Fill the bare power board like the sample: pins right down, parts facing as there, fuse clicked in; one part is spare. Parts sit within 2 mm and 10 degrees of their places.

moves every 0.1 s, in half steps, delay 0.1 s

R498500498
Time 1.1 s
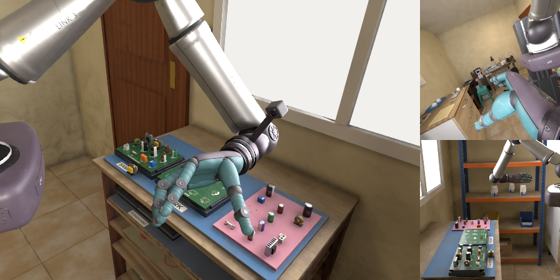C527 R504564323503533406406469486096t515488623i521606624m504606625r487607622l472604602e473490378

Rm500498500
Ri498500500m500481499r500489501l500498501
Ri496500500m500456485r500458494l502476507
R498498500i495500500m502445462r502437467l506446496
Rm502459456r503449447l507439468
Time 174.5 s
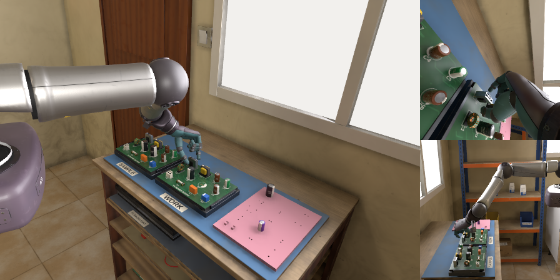C527 R493632475535587465570501572025t515518624i515573626m506543572r490542562l478540557e479541398

R500478498m500500501r500500502
R501456496m500500501
R512436492r500500502l500499501e513466478
R528428484r500499501
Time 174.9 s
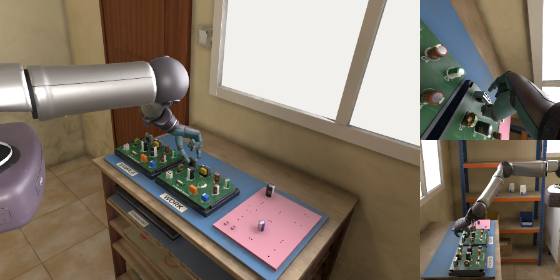C527 R493628475535587465570501572023t515520624i515573626m506543574r490542564l478540558e480538397

R562446469500494500500r500499501
R595468451500488500500r500499501l501500501
R620488440500478500500e543476407
R630496432500468500500e544480393
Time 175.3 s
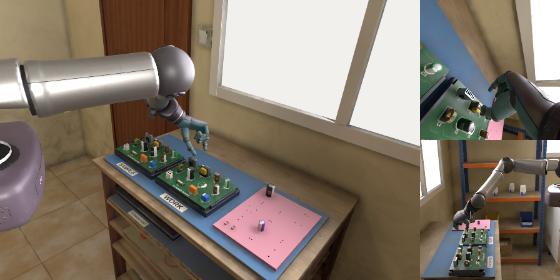C527 R503620471537587466567501574023t515520624i515573626m506543574r490540566l479539559e485532387

R632498431500462500500e541488390
R632498431500458498500e533486387
R632498431500458498500e525486395
R634498431500458498500e519490406
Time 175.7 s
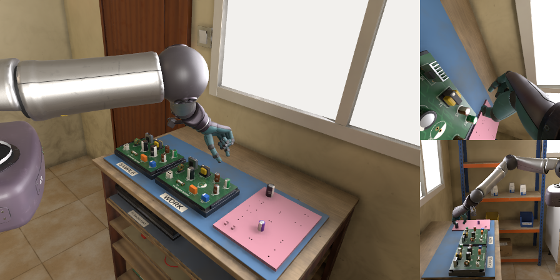C527 R524620461543586474551501586023t515520624i515573626m506543574r490540566l479539560e491530369

R634498431502458498500
R632502431502460498500e505478448
R623512435502466498500e496464489
R611524443502476498500e488458536
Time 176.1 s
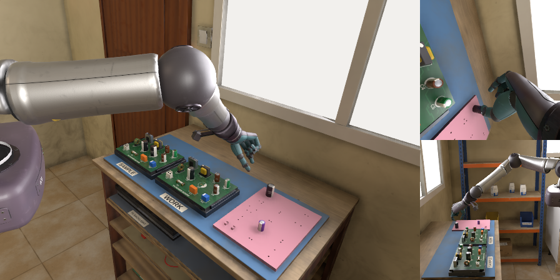C527 R546621450548586484530501595023t515520624i515573626m506543574r490540566l479539560e492526359

R578544462502486498500e491490549
R543558481e496522544
R514552493e501534525
Re501524513
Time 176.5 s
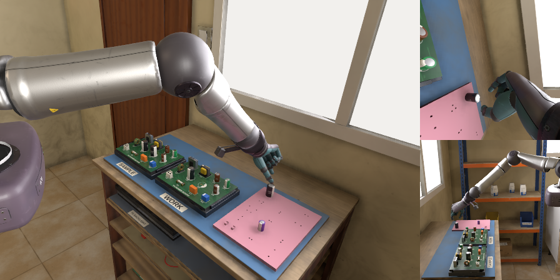C527 R558628444550586489522500598023t515520624i515573626m506543574r490540566l479539560e491526366

hold
R496502499
hold
hold
